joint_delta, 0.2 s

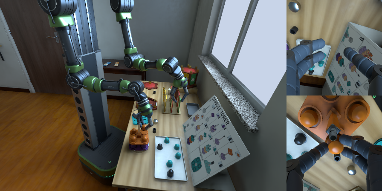R joints -18 -3 100 -21 -62 -146, 492 -127 124, -1 0 -100, -98 21 1, 17, tips 0 -17 145, 12 17 147, -12 18 147. L joints -13 9 97 -24 -73 -125, 592 126 203, 13 -17 -98, 79 61 0, 30, tips 0 24 146, 12 -23 146, -12 -23 147. Torso joints 724. Base. Camera 809 -675 722, -44 73 -53, 85 53 3

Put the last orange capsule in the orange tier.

R499504467496519509485t500505498i500495498m500495498 L500500500500500500501t500500500i500500500m500500500 B500500500
